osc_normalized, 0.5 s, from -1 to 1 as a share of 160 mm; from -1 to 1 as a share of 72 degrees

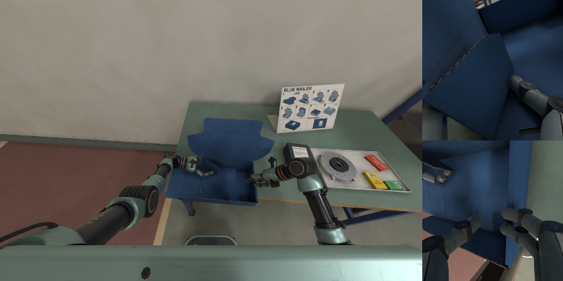R 384 -198 908, 14 48 -86, -3 -87 -49, 25, tips 0 -24 146, 12 20 146, -12 17 144. L 506 -5 825, -1 -96 -27, -91 12 -39, 40, tips 0 30 145, 12 -28 147, -12 -26 147. Base. Head 0 52. Camera 123 0 1545, 62 0 -78, 0 -100 0

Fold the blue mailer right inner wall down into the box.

[0.020, 0.079, -0.004, -0.005, -0.004, 0.012, 0.43, 0.000, 0.000, 0.000, 0.000, 0.024, 0.009, 0.000, 0.035, 0.004, 0.006, 0.091, 0.001, 0.002, -0.001, 0.010, 0.31, 0.000, 0.000, 0.000, 0.000, 0.000, 0.000, 0.000, 0.000, 0.000, -0.006, -0.029, -0.008, 0.000, 0.000]
